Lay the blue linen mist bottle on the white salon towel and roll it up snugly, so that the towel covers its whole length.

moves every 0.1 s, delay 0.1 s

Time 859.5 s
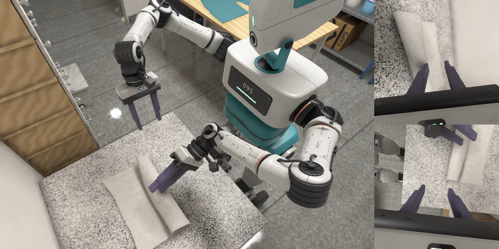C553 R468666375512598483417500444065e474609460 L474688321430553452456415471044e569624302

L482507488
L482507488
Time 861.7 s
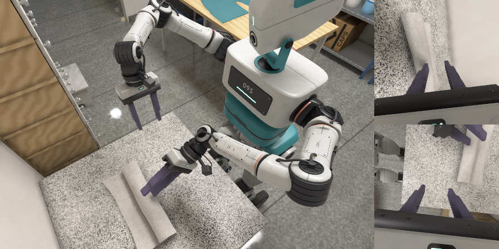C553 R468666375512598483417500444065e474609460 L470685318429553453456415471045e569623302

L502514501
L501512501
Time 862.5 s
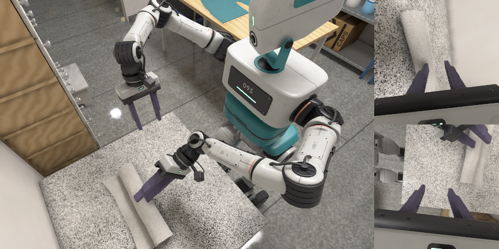C553 R468666375512598483417500444065e474609460 L463688314430553453456415471045e566626302

L481499488
L481503487
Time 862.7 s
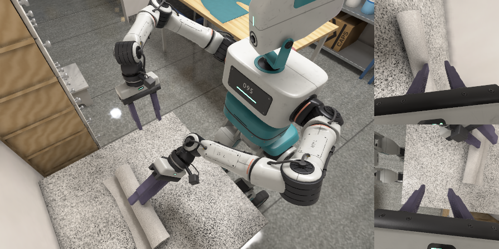C553 R468666375512598483417500444065e474609460 L459687311430553452456415471045e565626303

L481506487
L482509488
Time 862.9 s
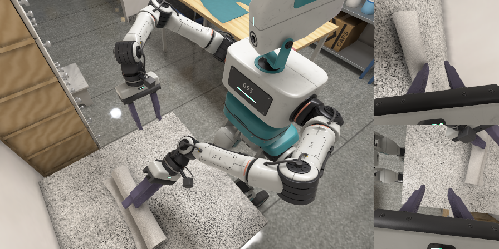C553 R468666375511598483417500444065e474609460 L455687308429552452456415471044e564627304

L482511488501500499500
L482511488
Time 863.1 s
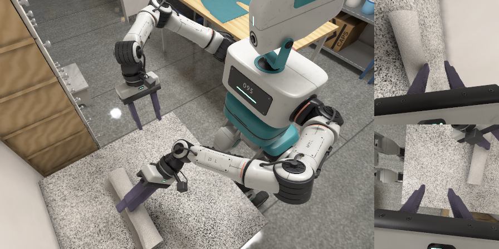C553 R468666375511598483417500444065e474609460 L451687305429552452457415471043e562628305

L483512488
L483510489
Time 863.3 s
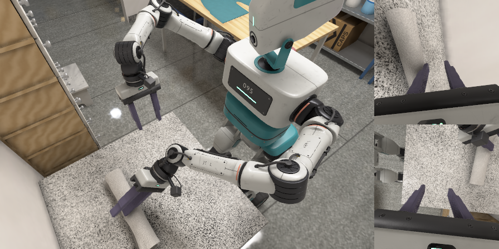C553 R468666375511598483417500444065e474609460 L447689303430553452456415470044e560630306

L482510489e491507507
L482510489e489506509
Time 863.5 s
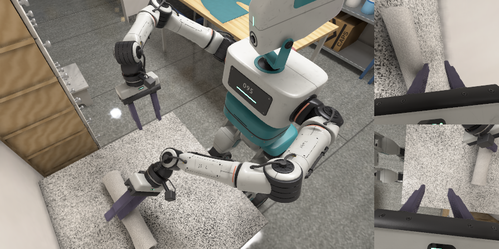C553 R468666375511598483417500444065e474609460 L443690300430553453456415470044e558632307

L482510488
L482510488
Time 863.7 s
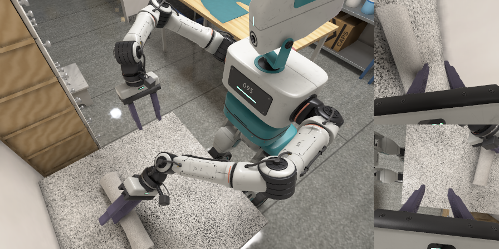C553 R468666375511598483417500444065e474609460 L440691298430553453456415470044e556633309

L483510489
L483511489
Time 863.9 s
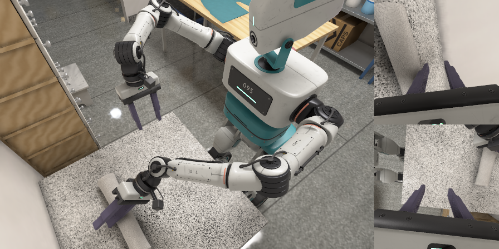C553 R468666375511598483417500444065e474609460 L436692295430553453456415470044e553635311

L483511489
L484510490
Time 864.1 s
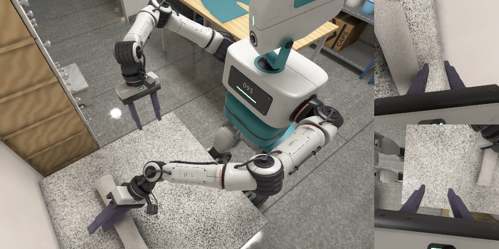C553 R468666375511598483417500444065e474609460 L431694292430553453456416470044e551638313

L490508494
hold
